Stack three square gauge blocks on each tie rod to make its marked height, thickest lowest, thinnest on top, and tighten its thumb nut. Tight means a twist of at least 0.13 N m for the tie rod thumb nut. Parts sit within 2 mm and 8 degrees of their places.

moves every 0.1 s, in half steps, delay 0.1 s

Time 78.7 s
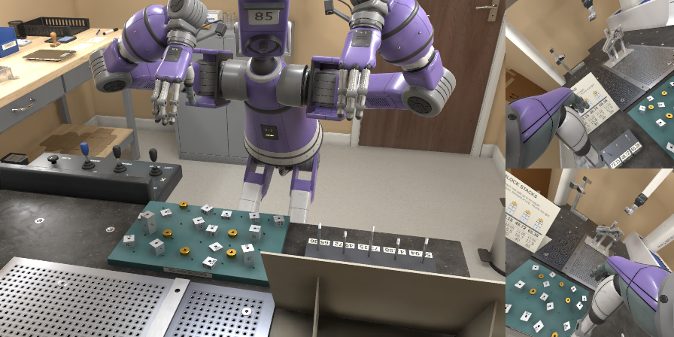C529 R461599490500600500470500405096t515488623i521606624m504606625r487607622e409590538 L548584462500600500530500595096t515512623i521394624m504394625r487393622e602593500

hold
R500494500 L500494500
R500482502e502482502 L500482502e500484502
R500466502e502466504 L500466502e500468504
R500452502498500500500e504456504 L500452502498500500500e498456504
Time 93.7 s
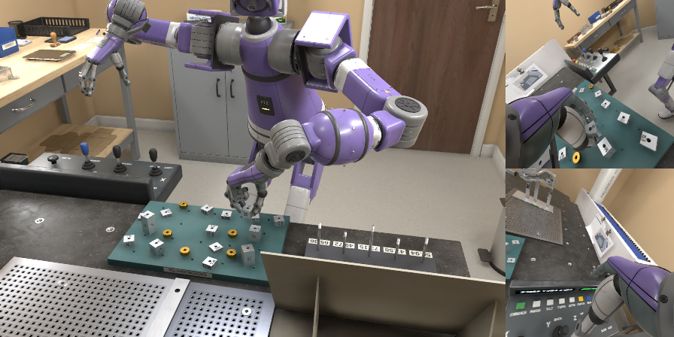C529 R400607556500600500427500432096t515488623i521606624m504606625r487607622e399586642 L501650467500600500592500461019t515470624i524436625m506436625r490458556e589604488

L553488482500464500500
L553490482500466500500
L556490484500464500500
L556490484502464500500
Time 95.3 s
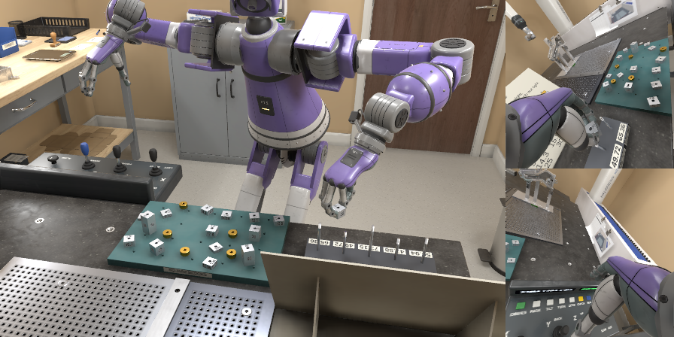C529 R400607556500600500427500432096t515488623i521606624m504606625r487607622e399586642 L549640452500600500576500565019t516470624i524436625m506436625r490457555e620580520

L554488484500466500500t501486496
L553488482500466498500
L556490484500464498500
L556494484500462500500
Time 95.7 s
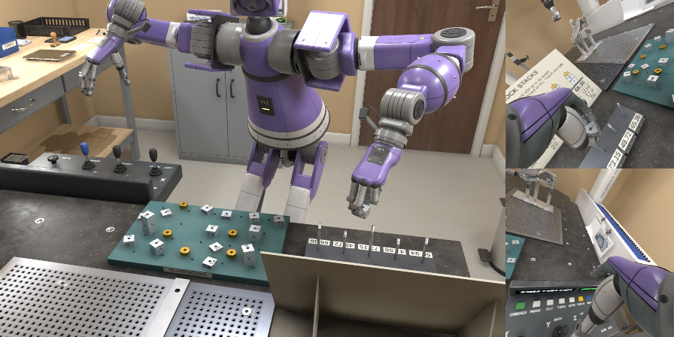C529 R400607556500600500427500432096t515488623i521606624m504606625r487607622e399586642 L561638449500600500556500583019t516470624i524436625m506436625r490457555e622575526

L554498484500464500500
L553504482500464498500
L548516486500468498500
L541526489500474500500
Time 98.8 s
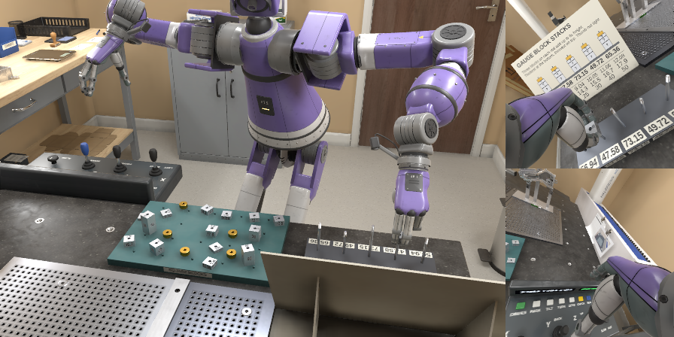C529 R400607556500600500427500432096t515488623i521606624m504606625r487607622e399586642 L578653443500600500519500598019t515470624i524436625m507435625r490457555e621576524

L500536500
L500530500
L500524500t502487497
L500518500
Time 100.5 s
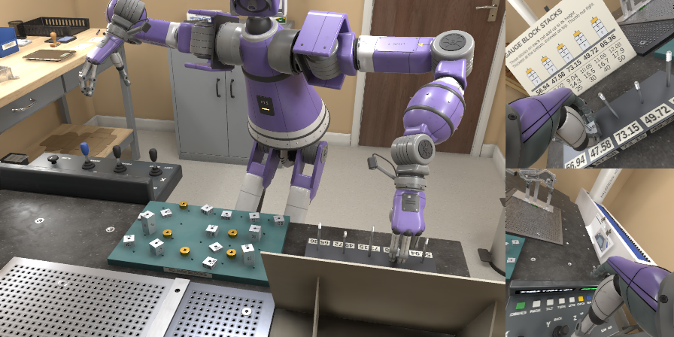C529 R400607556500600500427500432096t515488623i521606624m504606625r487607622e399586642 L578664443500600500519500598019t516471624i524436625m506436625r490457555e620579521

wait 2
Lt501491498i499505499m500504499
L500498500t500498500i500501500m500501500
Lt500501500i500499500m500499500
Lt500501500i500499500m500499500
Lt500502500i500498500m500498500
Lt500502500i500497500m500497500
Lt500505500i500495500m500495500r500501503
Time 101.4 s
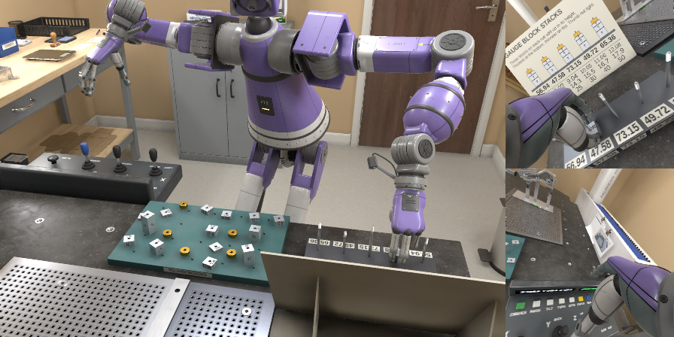C529 R400607556500600500427500432096t515488623i521606624m504606625r487607622e399586642 L578664443500600500519500598024t516473625i524434626m506434625r490457555e620579521

L500498500t500504500r500502506
L498490500m500498500r500502508
L494480501r500502506
L480468504500502500500r500501505
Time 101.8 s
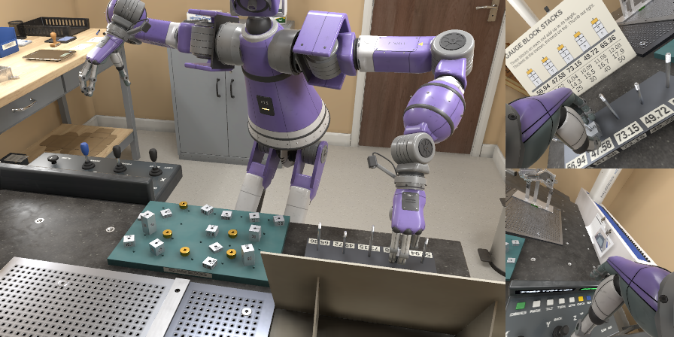C529 R400607556500600500427500432096t515488623i521606624m504606625r487607622e399586642 L577662443500600500519500598032t516477625i524429626m506430625r490459562e621578522

L465460508500504500500
L441462513500506500500t499500500
L418468518500506500500
L404478521500508500500
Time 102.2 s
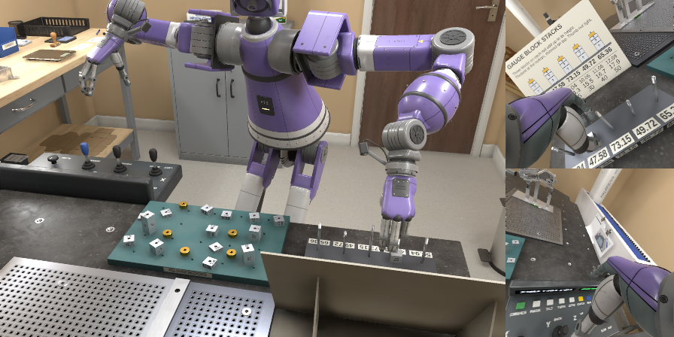C529 R400607556500600500427500432096t515488623i521606624m504606625r487607622e399586642 L567654446500600500523500597033t515477625i524429626m506430625r490460566e620579521

L400488521500510500500
L398494520500510500500
L396498520500510502500
L396500522500510502500
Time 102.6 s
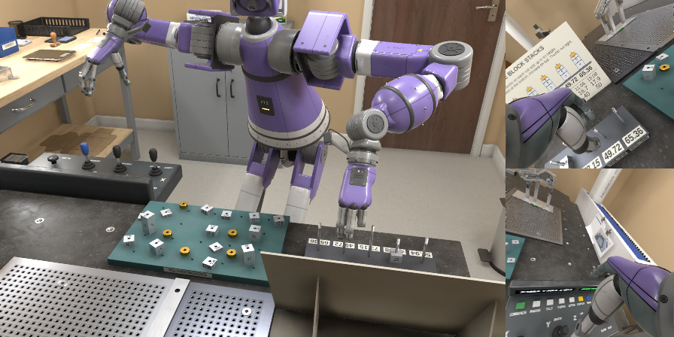C529 R400607556500600500427500432096t515488623i521606624m504606625r487607622e399586642 L545651450500600500529500596033t515477625i524429626m506430625r490460566e615587511

L396500522500510500500
L400498521500508500500
L396498522500510500500e436548440
L396498520500510500500e426544440
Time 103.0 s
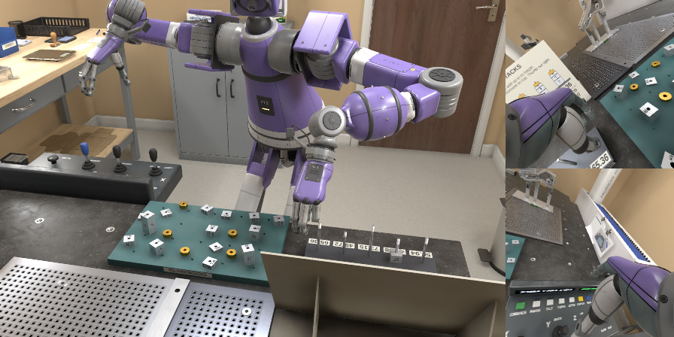C529 R400607556500600500427500432096t515488623i521606624m504606625r487607622e399585642 L523651456499600500536500593033t515477625i524429626m506430625r490460566e603599498

L398500520500510500500e421542445
L399500524500510500500
L400498521500508500500
L400500521500508500500
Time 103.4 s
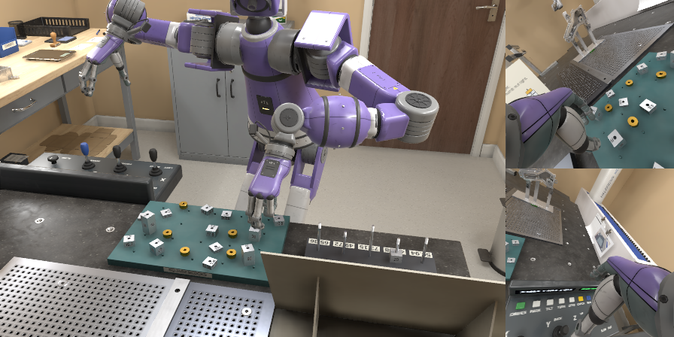C529 R400607556500600500427500432096t515488623i521606624m504606625r487607622e399585642 L500651461500600500543500590033t515477625i524429626m506430625r490460566e584608487

L396498522500510500500
L396498522500510500500e402518472
L398498522498510500500e403510478
L398498522498510500500e403510488
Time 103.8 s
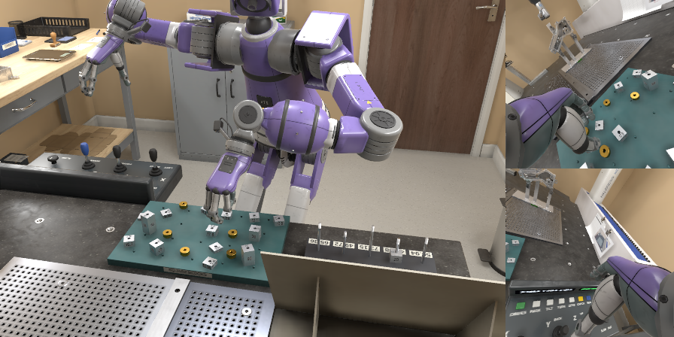C529 R400607556500600500427500432096t515488623i521606624m504606625r487607622e399586642 L477651465500600501549499587033t515477625i524429626m506430625r490460566e562613481

L400498521500508502500e405508494
L400500521500508502500e406504500
L402500521500510500500
L408498520498510500500
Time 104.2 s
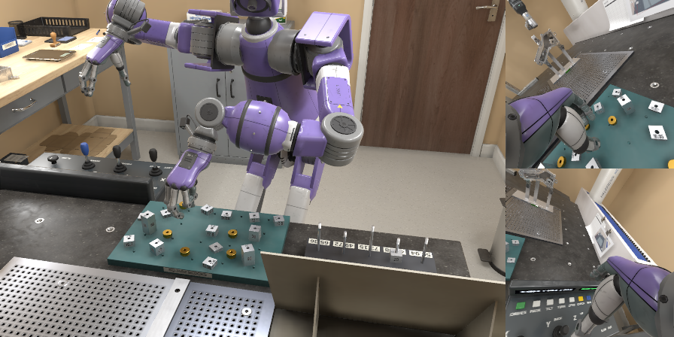C529 R400607556500600500427500432096t515488623i521606624m504606625r487607622e399585642 L455650470500600501555499584033t515477625i524429626m506430625r490460566e541614481

L422502517498508502500
L441506513
L459510509500504500500
L477512505
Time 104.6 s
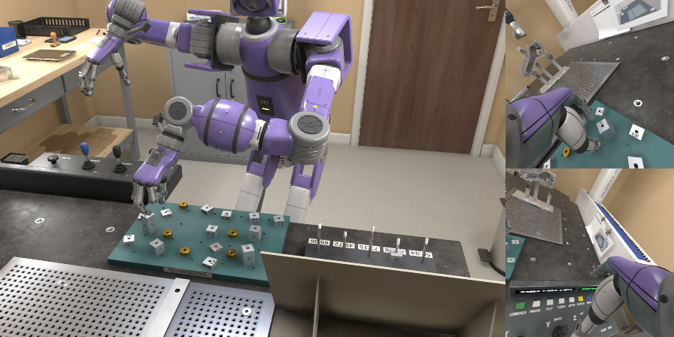C529 R400607556500600500427500432096t515488623i521606624m504606625r487607622e399586642 L440651474500600500559500581033t515477625i524429626m506430625r490460566e528614483

L490510502
L498508500
hold
hold
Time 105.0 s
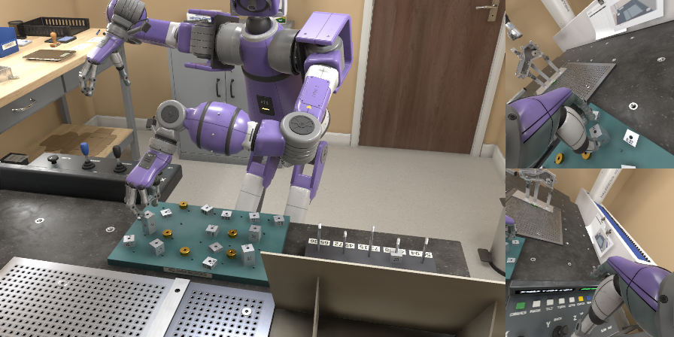C529 R400607556500600500427500432096t515488623i521606624m504606625r487607622e399586642 L437653474500600500560499580033t515477625i524429626m506430625r490460566e527615484

hold
hold
L500506500
L500514498
L500522498
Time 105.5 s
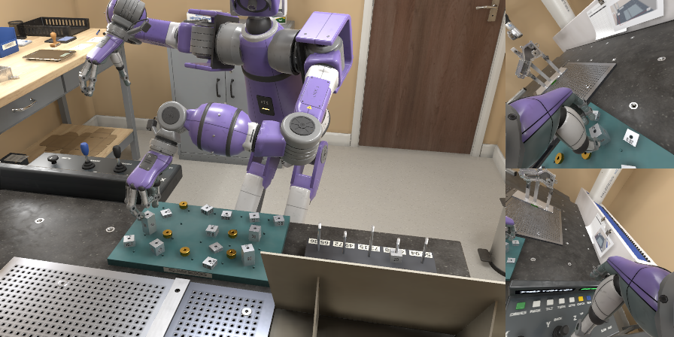C529 R400607556500600500427500432096t515488623i521606624m504606625r487607622e399586642 L437655474500600500560500580033t515477625i524429626m506430625r490460566e527616484

L500522500e504504501
L500518500498500502500
L500510498
hold
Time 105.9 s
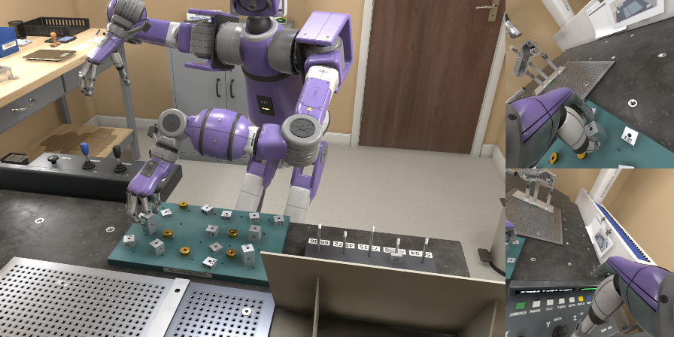C529 R400607556500600500427500432096t515488623i521606624m504606625r487607622e399585642 L437658474499600500560501580033t515477625i524429626m506430625r490460566e528617485

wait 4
L500502500t500493500i500506500m500505500
hold
Li500507500m500505500
Lt500494500i500507500m500505500
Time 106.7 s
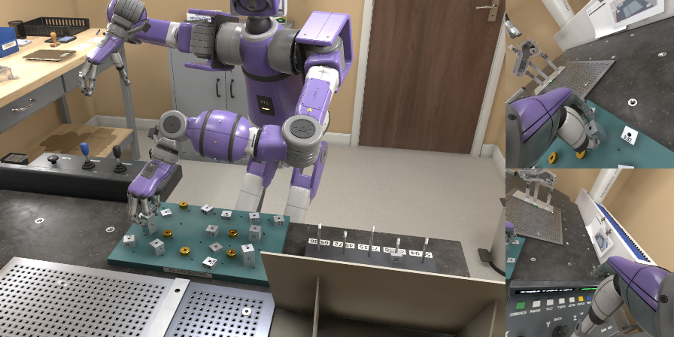C529 R400607556500600500427500432096t515488623i521606624m504606625r487607622e399585642 L437659474499600500560501580023t515472625i524434626m506434625r490460566e528617485

Lt500500499i500502500m500505500
Lt501495499i499503499m500502499
Lt501489497i499505498m500503498r500500499
Lt502483495i499507497m500505497r500500497
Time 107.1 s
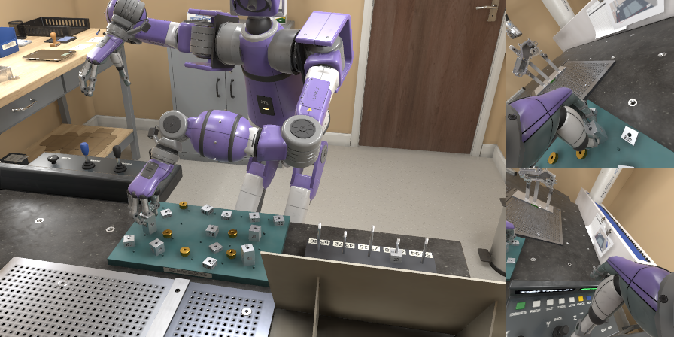C529 R400607556500600500427500432096t515488623i521606624m504606625r487607622e399585642 L437659474499600500560501580021t515472625i524436626m506436626r490460566e528617485

Lt502483495i499508498
L500500500m499507497r500500497
Li498509498r500500497
hold
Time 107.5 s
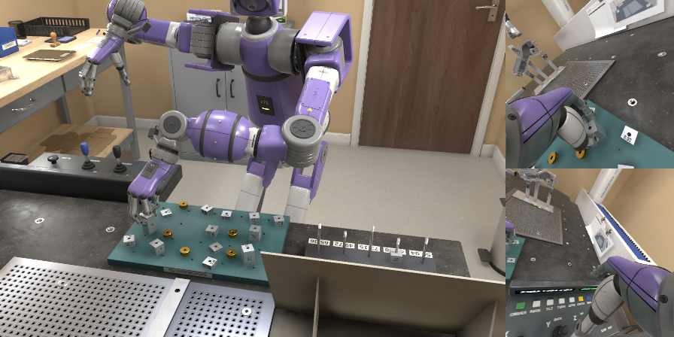C529 R400607556500600500427500432096t515488623i521606624m504606625r487607622e399585642 L437659474499600500560501580019t515470624i524436626m506436625r490460562e528617485

L500498500r500500497
L502490500
L508480498i499509497r500499497
L525470495500498500500
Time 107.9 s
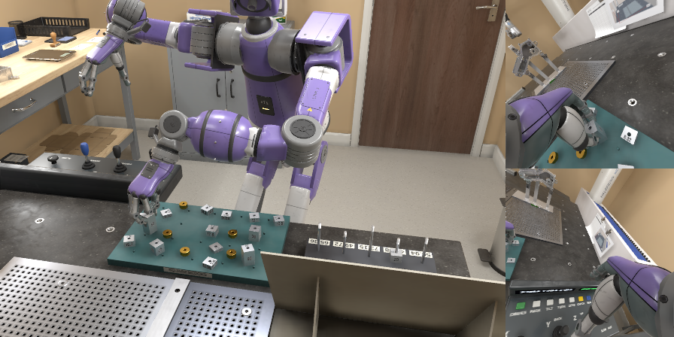C529 R400607556500600500427500432096t515488623i521606624m504606625r487607622e399585642 L438658474499600500560501580019t515470624i524436626m506436625r490460559e529616484

L545462490500496500500
L568464485500494500500t501485496r500499499
L588470481502490498500e576486482
L596478479502490498500e583484486
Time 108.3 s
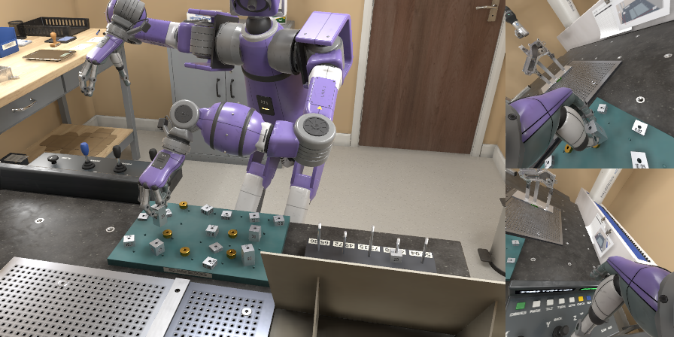C529 R400607556500600500427500432096t515488623i521606624m504606625r487607622e399586642 L450651471499600500557501582019t515471624i524437626m506436625r490458557e541614481

L596480479500490500500r500499499e588486491
L598480479500490500500
L598480479502490498500
L600480479502490498500
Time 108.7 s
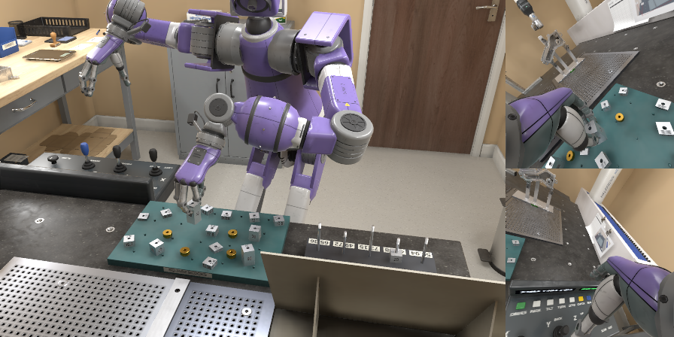C529 R400607556500600500427500432096t515488623i521606624m504606625r487607622e399586642 L471646466499600499550501587019t514471625i524437626m506436625r490457556e561611480

L598482481502490500500
L600480479502488500500e592470521
L598480479500490498500e589466526
L600480479500490498500e591464534
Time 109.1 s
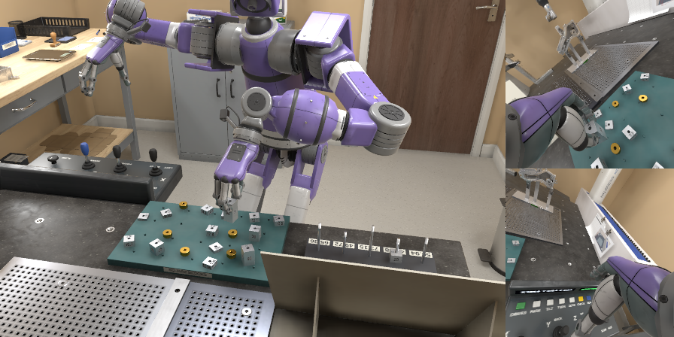C529 R400607556500600500427500432096t515488623i521606624m504606625r487607622e399586642 L493642462499600500543500590019t514471625i524437626m506436625r490457556e582605485

L598482479502490500500
L598480479502490500500
L596480479500490498500
L598480479500490498500
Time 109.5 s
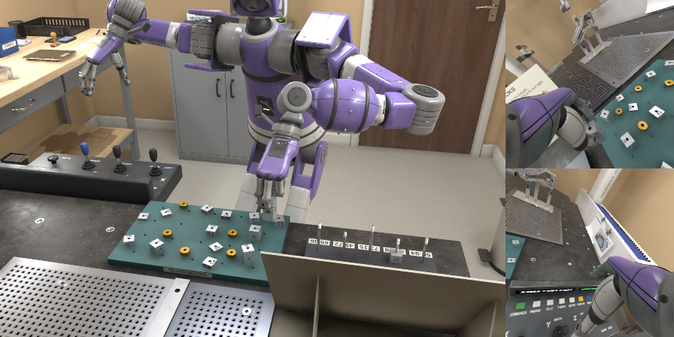C529 R400607556500600500427500432096t515488623i521606624m504606625r487607622e399586642 L515638457500600500536500593019t514471625i524437626m506436625r490457556e600597495

L600480481502490500500
L600478479500488500500
L598480479500488500500
L596482479500490500500
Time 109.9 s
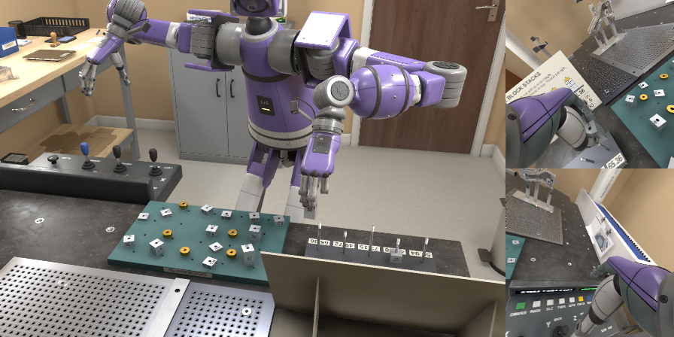C529 R400607556500600500427500432096t515488623i521606624m504606625r487607622e399586642 L537634452500600500528500596019t514471625i524437626m506436625r490457556e614587509

L598480479500490498500
L590486483500490498500
L578496483500492500500e520478545
L557506488500494500500
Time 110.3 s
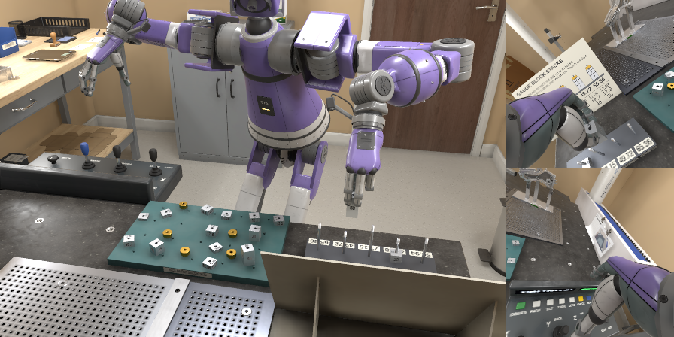C529 R400607556500600500427500432096t515488623i521606624m504606625r487607622e399586642 L557631448500600500521500598019t514471625i524437626m506436625r490457556e621579521

L537512492
L520516496t503484496m500506498
L508512498500498500500
hold
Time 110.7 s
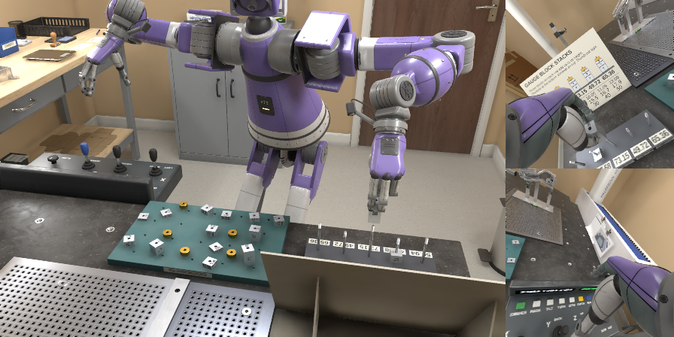C529 R400607556500600500427500432096t515488623i521606624m504606625r487607622e399586642 L564634446500600500519500598019t514471625i524437626m506436625r490457556e621578524

hold
hold
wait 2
L500502500
L498506498502496500500
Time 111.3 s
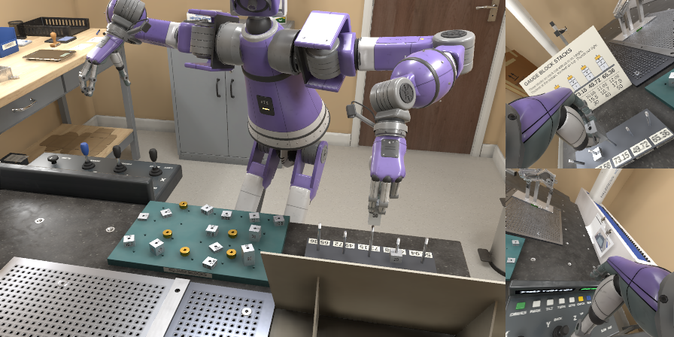C529 R400607556500600500427500432096t515488623i521606624m504606625r487607622e399585642 L564634446500600500518500598019t515471625i524437626m506436625r490457556e621578524

L498510498
L500510500
L500510502
L500508500
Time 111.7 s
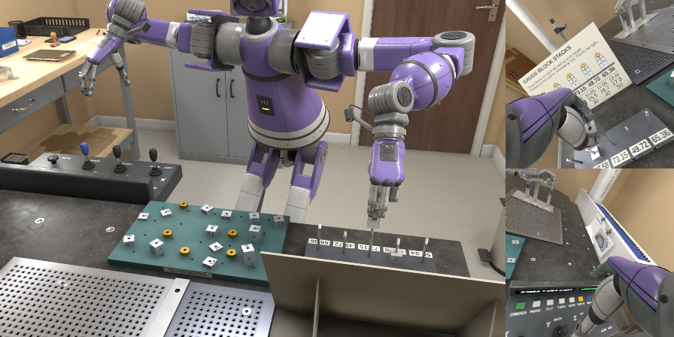C529 R400607556500600500427500432096t515488623i521606624m504606625r487607622e399585642 L564637446500600501517499599019t515470625i524437626m506436625r490457556e621578523

L500506500
L500502500
hold
hold
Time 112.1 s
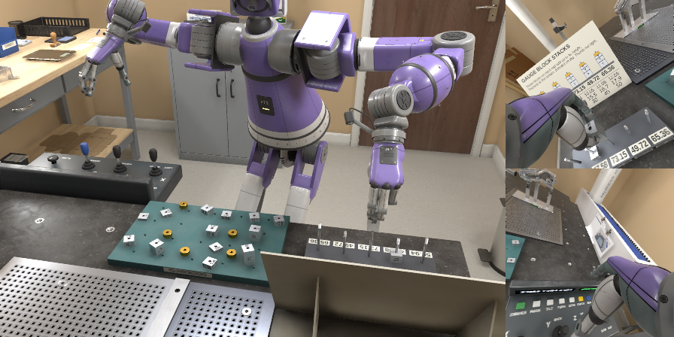C529 R400607556500600500427500432096t515488623i521606624m504606625r487607622e399585642 L564638446500600501517499599019t515470625i524437626m506436625r490457556e621578523

L500504500
L500514500
L500528500
L500538500
L500548500
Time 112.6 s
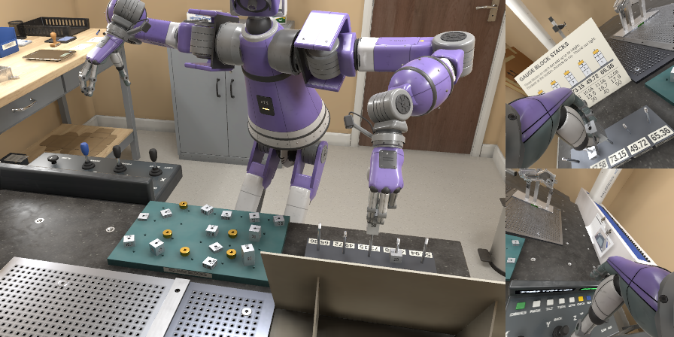C529 R400607556500600500427500432096t515488623i521606624m504606625r487607622e399585642 L564642446500600501517499599019t515470625i524437626m506436625r490457556e621579522

L498552500
L498546500
L500536500
L500526500
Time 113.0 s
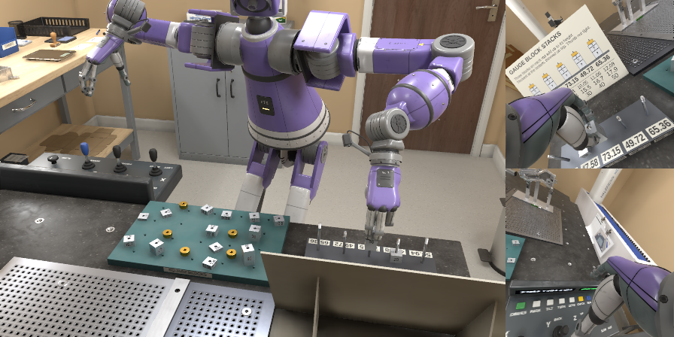C529 R400607556500600500427500432096t515488623i521606624m504606625r487607622e399585642 L564653446500600501517499599019t514471625i524437626m506436625r490457556e620581519

L500520500
L500512500
L500506500
hold
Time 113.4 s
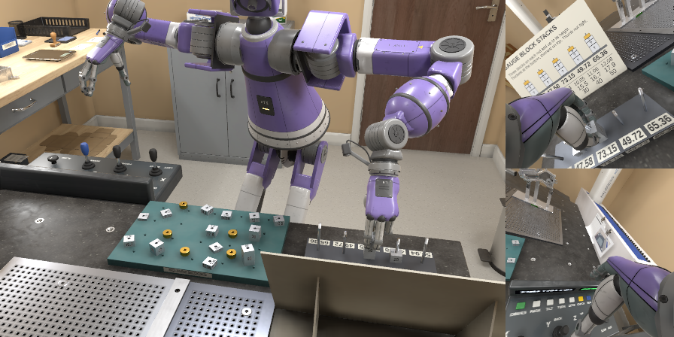C529 R400607556500600500427500432096t515488623i521606624m504606625r487607622e399585642 L564657446500600501517499599019t515471625i524437626m506436625r490457556e619582518

L500500500
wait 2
Lt501492498i499504499m500503499
Lt499500500i500501500m500501500
Lt500501500i500499500m500499500
Lt500501500i500498500m500498500
Lt500501500i500497500m500497500
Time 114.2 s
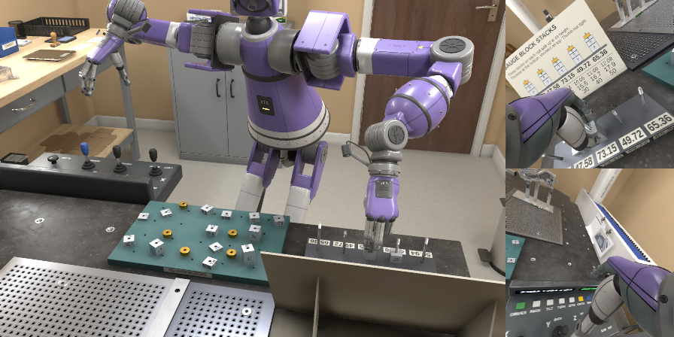C529 R400607556500600500427500432096t515488623i521606624m504606625r487607622e399585642 L564657446500600501517499599023t514473625i524435626m506435625r490457556e619582518

Lt500502500i500497500m500497500
Lt501506500i500495500m500495500r500501504
L498496500t501504500m500497500r500501505
L498486500r500501506
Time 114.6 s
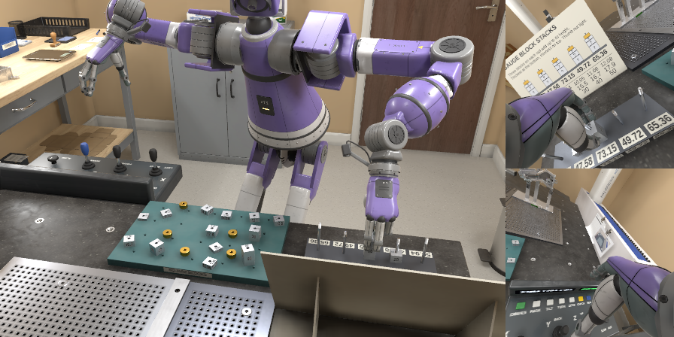C529 R400607556500600500427500432096t515488623i521606624m504606625r487607622e399585642 L564657446500600501517499599032t515477625i524430626m506430625r490458559e619581518

L492476500500498500500t500500499r500501505
L478464501500494500500r500501505
L457460499500492500500
L434464498500488500500
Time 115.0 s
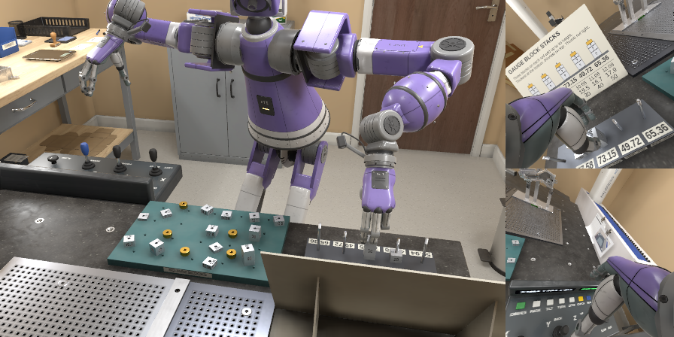C529 R400607556500600500427500432096t515488623i521606624m504606625r487607622e399585642 L559650446500600501513499599033t515477624i524430626m506430625r490459565e619582517

L416472498500486500500
L405480496500484500500
L401486495500482500500
L399494497500482500500e424552420
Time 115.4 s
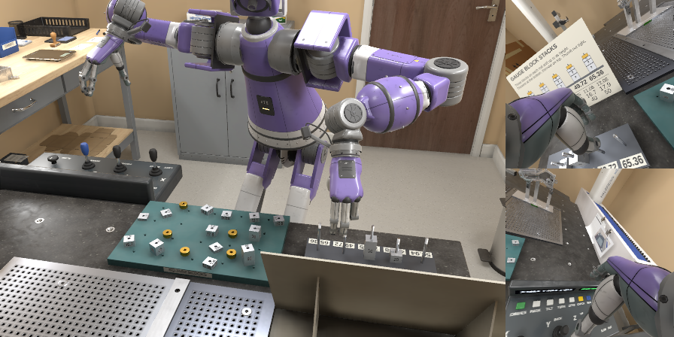C529 R400607556500600500427500432096t515488623i521606624m504606625r487607622e399585642 L539645445500600501501499600033t515477624i524430626m506430625r490459566e608593502

L401498497498482498500e414546424
L401500497498482498500e405542430
L402506499500482500500
L400512499500482500500
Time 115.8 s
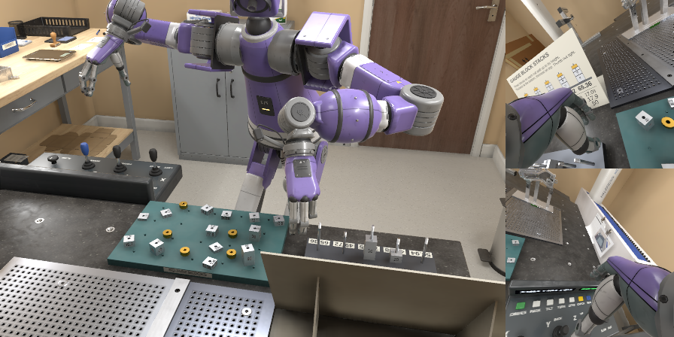C529 R400607556500600500427500432096t515488623i521606624m504606625r487607622e399586642 L517645445500600501487499599033t515477624i524430626m506430625r490459566e588603487

L409522497500484500500
L424530498498486500500
L445532500498490500500
L465534499500494500500
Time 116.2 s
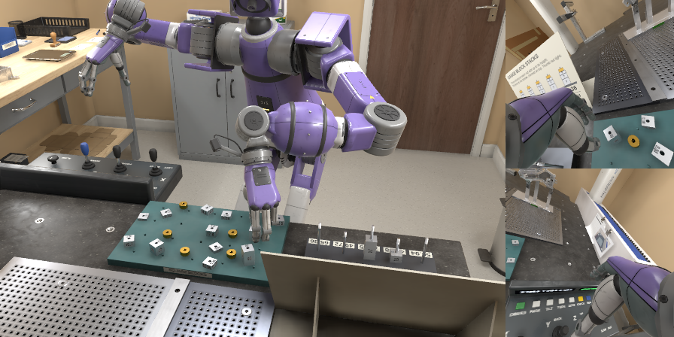C529 R400607556500600500427500432096t515488623i521606624m504606625r487607622e399586642 L500650445500600500476500597033t515477624i524430626m506430625r490459566e569610481

L484530499500496500500
L494520499
L498512500
hold
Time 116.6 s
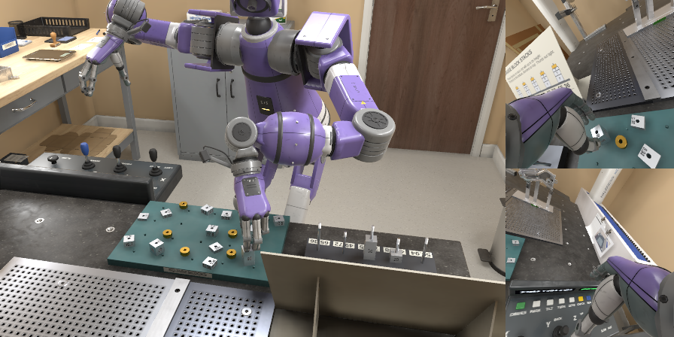C529 R400607556500600500427500432096t515488623i521606624m504606625r487607622e399586642 L497655445500600500474500597033t515477624i524430626m506430625r490459566e566612481

hold
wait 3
L500506500
L502514498
L502522498
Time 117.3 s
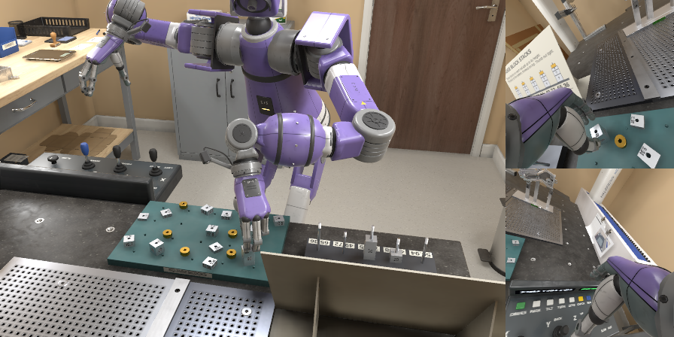C529 R400607556500600500427500432096t515488623i521606624m504606625r487607622e399586642 L498657445500600500474500597033t515477624i524430626m506430625r490459566e566613481

L500524500e500502502
L498520500
L500512500
hold
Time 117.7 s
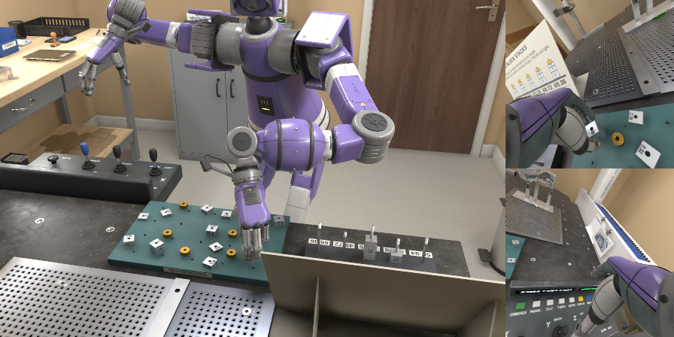C529 R400607556500600500427500432096t515488623i521606624m504606625r487607622e399586642 L498661444500600500474500597033t515477624i524430626m506430625r490459566e566614482

hold
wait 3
Lt500495500i500507500m500505500
L500502500
Li500507499m500505499
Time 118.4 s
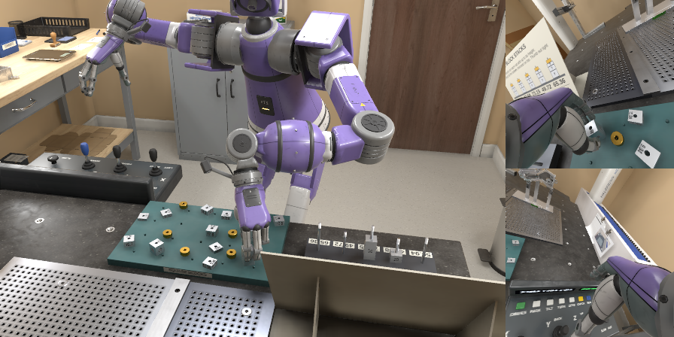C529 R400607556500600500427500432096t515488623i521606624m504606625r487607622e399586642 L498661444500600500474500597028t515475624i524433626m506432626r490459566e566614482

Lt500496500i500507499m500505500
Lt500496500i499502499m500505500
Lt500501500i499501500
Lt501495499i499503499m500501499
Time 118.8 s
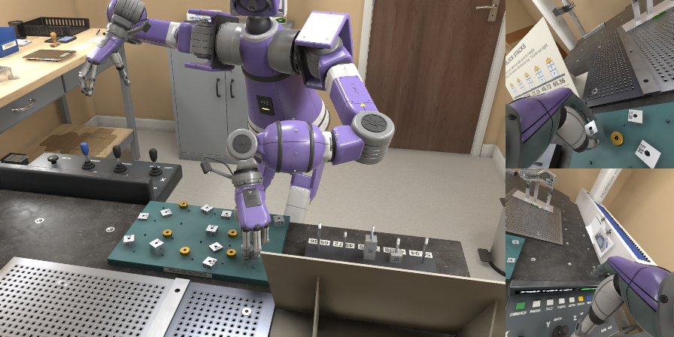C529 R400607556500600500427500432096t515488623i521606624m504606625r487607622e399586642 L498661444500600500474500597021t515473625i524437626m506437626r490459566e566614482

Lt501489497i499506498m500503497r500500498
Lt501484496i499508498m500505497r500500497
Li499507498
Lm499506498r500500497
